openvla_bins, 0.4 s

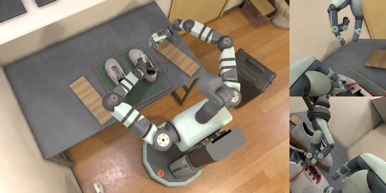R 52 -313 1535, -34 44 83, -90 12 -43, 8, tips 13 24 104, 13 54 105, 6 36 62, -8 34 56. L 5 -228 1558, 26 -1 96, 31 95 -7, 0, tips 11 -38 105, 14 -45 106, 5 -38 56, -8 -34 50. Base. Camera 2260, 6 -35 -94

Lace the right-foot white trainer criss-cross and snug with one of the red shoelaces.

128 128 128 128 128 128 25 128 128 128 128 128 128 128 128 128 128 128 128 129 127 127 137 136 126 0 128 128 128 128 128 128 128 128 127 128 127 127 128 128 128
